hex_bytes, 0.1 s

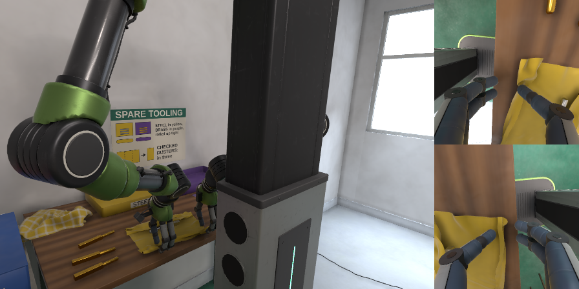R -20 469 831, 0 100 0, 67 0 -74, 30, tips 0 -26 145, 12 21 146, -12 22 146. L -156 469 714, 0 100 0, -67 0 75, 31, tips 0 26 146, 12 -22 147, -12 -22 147. Base. Camera 1344, 1 21 98, 100 -4 0

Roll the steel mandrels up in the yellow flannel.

8257CF7E8800800800C6D80080080080080080080080080082C8357E6800800800C5E800800800800800800800800800800800800
